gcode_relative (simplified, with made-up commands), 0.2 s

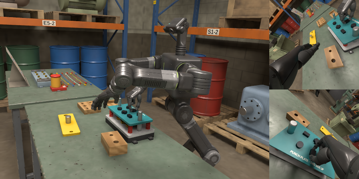R 302 133 120, 0 0 -100, 94 34 0, 9, tips 15 30 124, 15 63 125, 7 45 63, -10 43 56, -22 41 51. L 460 430 217, 0 0 -100, -50 87 0, 23, tips 69 -88 86, 31 -122 114, 6 -130 121, -20 -123 115, -44 -104 100. Base. Camera 531 1344 589, -18 -95 -27, -98 17 5

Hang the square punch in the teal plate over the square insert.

T1 G91 G1 X0.0 Y0.0 Z-2.5 A0.0 B0.0 C0.0 S0.0
T2 G91 G1 X0.0 Y0.0 Z0.0 A0.0 B0.0 C0.0 S23.0
